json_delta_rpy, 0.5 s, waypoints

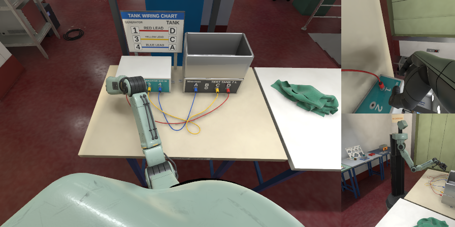R 408 619 120, 63 44 -64, -62 78 -6, 21, tips 22 28 129, 23 84 131, 8 52 88, -13 48 79. Base. Head 39 55. Camera 87 46 741, 45 37 -81, 63 -78 0

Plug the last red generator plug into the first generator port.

{"arm": {"position": {"x": -53.7, "y": -41.0, "z": 48.2}, "rotation": {"roll": -0.2, "pitch": 0.1, "yaw": -0.1}, "grip": 0.21, "thumb": {"thumb_x": -0.2, "thumb_y": -2.4, "thumb_z": 0.0}, "index": {"index_x": 0.0, "index_y": 1.2, "index_z": 0.1}, "middle": {"middle_x": -0.3, "middle_y": 0.0, "middle_z": 1.4}, "ring": {"ring_x": 0.0, "ring_y": -0.2, "ring_z": 0.4}}, "base": {"forward": 0.1, "left": 0.0, "turn_left": 0.0}}
